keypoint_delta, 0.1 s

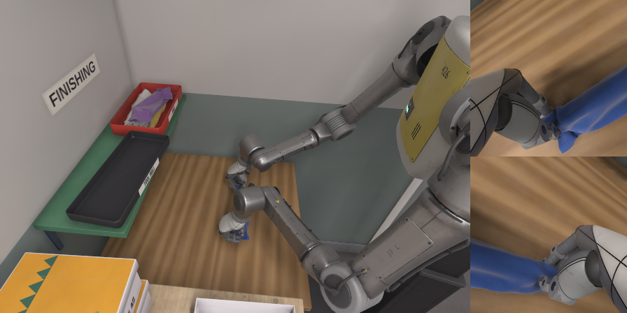R 65 860 764, 38 92 -8, -88 39 28, 0, tips 19 50 132, 27 64 136, 6 58 134, -11 54 131. L 48 859 542, 40 92 4, 92 -40 -5, 0, tips 17 -42 135, 25 -57 137, 7 -55 136, -11 -52 131. Base. Camera 885, 3 66 75, 100 -4 0

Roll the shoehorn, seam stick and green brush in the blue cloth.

R500500501495502499495501499t502520490i495481493m500495498r500500500 L500501500494502500494501500t504469485i495520491m499510495r500500500 B500500500
